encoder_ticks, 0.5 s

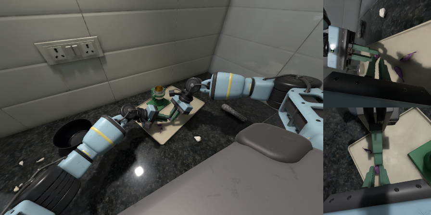R joints 101 62 -94 99 -69 59 -63, 487 -261 48, 0 53 -85, 100 0 0, 14. L joints 80 -6 -68 56 -77 51 -151, 497 -231 51, -16 -87 -47, 1 47 -88, 11. Torso joints 440. Base. Head -27 45. Camera 167 -37 515, 63 -32 -71, -46 -89 0
3201,2751,979,3172,1265,2724,1331,14,2959,1980,1273,2681,1171,2631,333,11,440,0,0,2048,1740,2560

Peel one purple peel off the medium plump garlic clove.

3201,2751,979,3172,1265,2724,1330,12,2959,1980,1272,2681,1171,2631,333,0,440,0,0,2048,1740,2560
